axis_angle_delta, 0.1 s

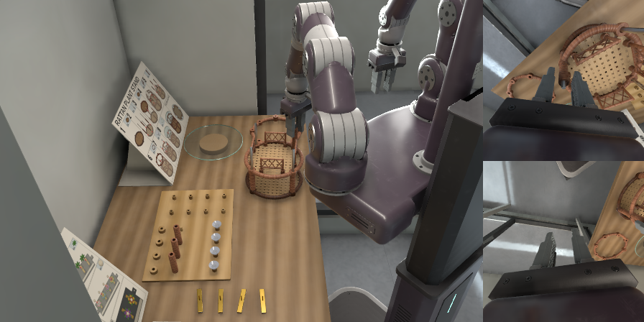R 292 -276 308, 1 0 -100, 34 94 0, 31. L 444 -61 168, 0 1 -100, -4 100 1, 32. Base. Camera -406 760 1010, 63 -45 -63, -61 -79 -5

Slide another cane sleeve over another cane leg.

right position: 0.0 0.0 0.0
left position: -0.1 0.0 0.8
base: 0.0 0.0 0.0
